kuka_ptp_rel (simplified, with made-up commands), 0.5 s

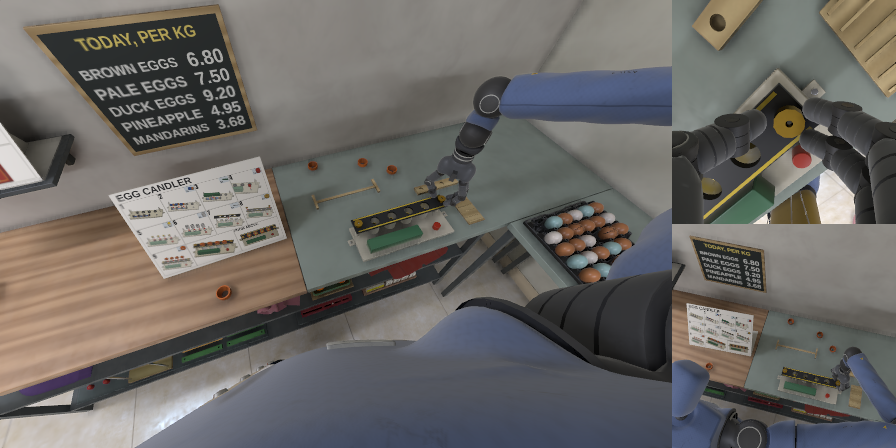R joints 101 73 -121 113 -70 -5 -98, 591 -533 98, 0 0 -100, -69 -73 0, 29, tips 0 -27 176, 15 25 178, -15 25 178. Torso joints 805. Base. Head -14 56. Camera 124 -27 788, 54 -13 -83, -25 -97 -1

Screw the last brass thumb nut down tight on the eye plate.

PTP_REL {A1 1.45, A2 0.06, A3 -1.66, A4 0.40, A5 0.42, A6 0.19, A7 -49.99}
GRIP(21.4)
SET_thumb({thumb_x 0.0, thumb_y 3.5, thumb_z 0.0})
SET_index({index_x 0.0, index_y -3.6, index_z 0.1})
SET_middle({middle_x 0.0, middle_y -3.3, middle_z 0.1})
SET_torso({t1 -1.5})
